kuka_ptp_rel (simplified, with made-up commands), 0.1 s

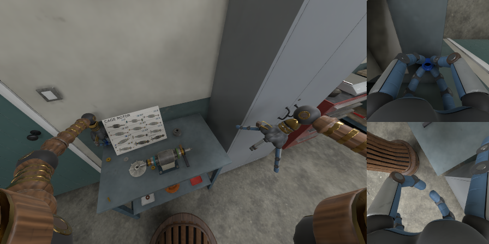R joints 92 82 -96 121 102 -77 84, 493 -398 288, 0 42 -91, 54 -76 -35, 19, tips 0 -20 162, 143 0 161, 0 19 163, -146 0 157. L joints 59 65 -91 49 71 -73 -32, 715 651 21, 0 0 -100, -91 42 0, 25, tips 0 22 178, 22 0 178, 0 -23 178, -23 0 178. Torso joints 470. Base. Head 0 46. Camera 117 0 895, 69 0 -72, 0 -100 0

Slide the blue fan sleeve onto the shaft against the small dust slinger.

L: PTP_REL {A1 0.26, A2 0.21, A3 0.11, A4 0.62, A5 -0.05, A6 -0.41, A7 0.26}
L: GRIP(10.5)
